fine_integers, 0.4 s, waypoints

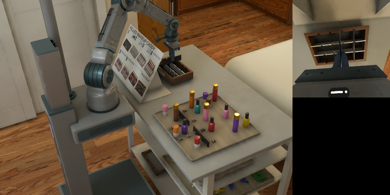R 579 268 101, 0 0 -100, -1 100 0, 3. Camera -311 -1344 1161, 33 74 -59, 90 -44 -5
57905,26803,10054,-127,31412,-21,270

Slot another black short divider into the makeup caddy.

57897,27689,9854,-251,31432,38,0
